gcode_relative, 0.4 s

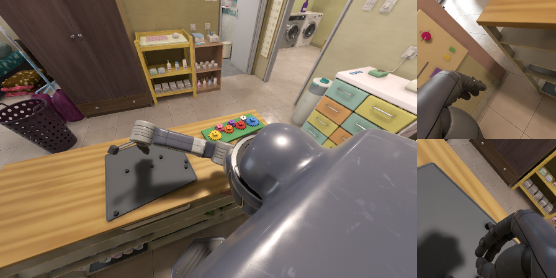R 560 -172 897, 1 0 -100, 98 -21 1, 0, tips 16 41 122, 23 53 124, 6 54 123, -10 43 56, -22 42 51. L 331 411 875, 0 0 -100, -86 -50 0, 96, tips 15 12 123, 21 -106 124, 4 -106 125, -13 -107 122, -28 -104 102. Base. Head -50 48. Camera 84 -60 1421, 43 -51 -74, -76 -65 0

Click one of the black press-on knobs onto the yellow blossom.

T1 G91 G1 X-23.2 Y-57.4 Z2.2 A-0.2 B0.2 C-4.2 S0.0
T1 M100 (thumb) -1.0 -3.7 3.2
T1 M100 (index) 0.1 -0.6 2.2
T1 M100 (middle) 0.1 -0.4 1.8
T1 M100 (ring) 1.2 -3.2 10.2
T1 M100 (little) 0.7 -3.0 9.2
T2 G91 G1 X-0.2 Y-0.6 Z0.3
